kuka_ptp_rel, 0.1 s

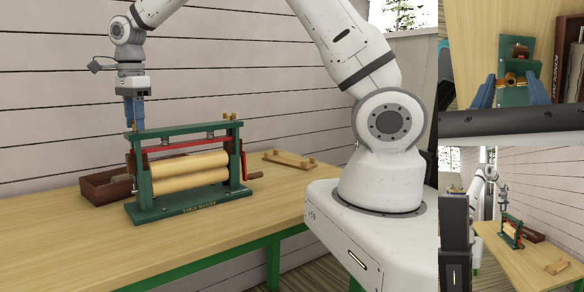R joints 32 28 91 0 60 -63, 540 -298 262, 0 0 -100, 52 -86 0, 44. Torso joints 511. Base. Camera 449 494 390, -15 -96 -24, -99 16 -2

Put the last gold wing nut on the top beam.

PTP_REL {A1 -0.01, A2 0.21, A3 0.17, A4 0.00, A5 -0.38, A6 0.00}
GRIP(34.0)
